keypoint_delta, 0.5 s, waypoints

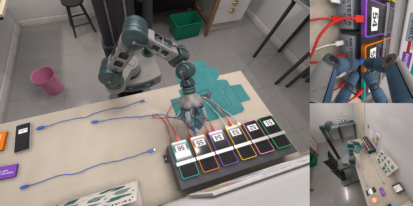R 206 723 298, 22 64 -74, -55 -54 -63, 19, tips 0 -19 157, 19 0 158, 0 19 158, -19 0 158. Base. Camera 1668, 2 86 50, 100 -2 0

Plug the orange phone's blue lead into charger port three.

R431458546461502488444497496t500500500i501500500m500500500r499500500 B500500500
